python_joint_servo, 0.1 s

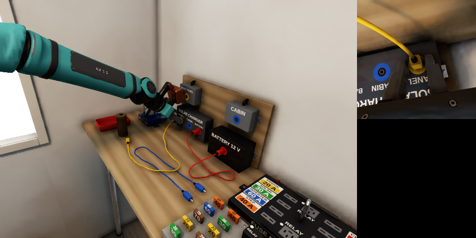R joints -35 -1 117 -32 22 41, 666 372 56, 68 24 -69, -34 94 0, 26. Camera 440 -390 436, 26 86 -43, 96 -27 3
arm.servo_j([-0.612, -0.010, 2.038, -0.551, 0.376, 0.708])
arm.gripper.move(0.026)

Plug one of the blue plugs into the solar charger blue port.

arm.servo_j([-0.619, -0.020, 2.042, -0.576, 0.394, 0.746])
